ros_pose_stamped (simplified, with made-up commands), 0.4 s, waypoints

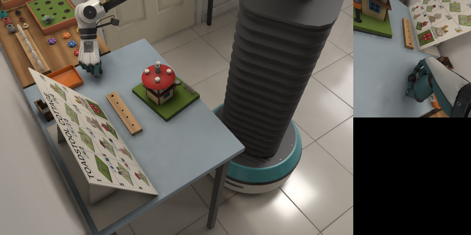R 415 -575 808, 0 0 -100, 86 51 0, 10, tips 17 29 106, 18 64 108, 7 43 64, -10 41 57, -22 41 52. Base. Camera 1043 107 1684, -52 -29 -80, -46 89 -2
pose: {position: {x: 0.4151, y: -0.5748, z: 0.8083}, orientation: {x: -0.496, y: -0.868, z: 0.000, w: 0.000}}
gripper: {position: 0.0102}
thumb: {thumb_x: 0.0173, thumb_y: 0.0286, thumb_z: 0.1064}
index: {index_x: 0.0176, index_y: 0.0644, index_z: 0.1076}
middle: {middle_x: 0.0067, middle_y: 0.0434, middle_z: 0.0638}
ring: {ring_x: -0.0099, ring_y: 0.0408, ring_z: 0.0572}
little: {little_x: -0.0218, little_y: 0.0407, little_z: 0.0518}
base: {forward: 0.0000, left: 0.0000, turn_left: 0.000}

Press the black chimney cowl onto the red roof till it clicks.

pose: {position: {x: 0.4141, y: -0.5079, z: 0.8636}, orientation: {x: -0.496, y: -0.868, z: 0.002, w: 0.004}}
gripper: {position: 0.0000}
thumb: {thumb_x: 0.0182, thumb_y: 0.0336, thumb_z: 0.1040}
index: {index_x: 0.0187, index_y: 0.0584, index_z: 0.1050}
middle: {middle_x: 0.0066, middle_y: 0.0444, middle_z: 0.0628}
ring: {ring_x: -0.0099, ring_y: 0.0418, ring_z: 0.0562}
little: {little_x: -0.0215, little_y: 0.0409, little_z: 0.0515}
base: {forward: 0.0000, left: 0.0001, turn_left: 0.000}
